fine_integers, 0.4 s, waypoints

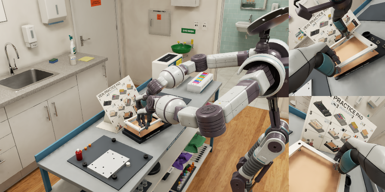R 757 278 106, -1 0 -100, 97 -25 -1, 9, tips 22 42 153, 30 71 155, 5 72 154. L 640 430 108, 1 1 -100, -97 25 0, 9, tips 22 -44 153, 34 -73 155, 9 -73 154. Base. Camera -118 1633 1023, 48 -76 -44, -85 -52 -3
75671,27782,10628,-24765,-19194,155,883,2180,4234,15280,2977,7124,15454,538,7191,15441,63967,43019,10778,-19180,24711,99,878,2214,-4402,15346,3400,-7297,15450,923,-7343,15411,0,0,0

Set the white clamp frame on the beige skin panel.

75615,27750,9846,-24848,-19084,296,0,2425,5848,14770,2983,6083,15092,572,6692,15234,63947,43003,9979,-19234,24783,102,0,2436,-6010,14840,3204,-6489,15169,800,-6654,15118,-6,4,0
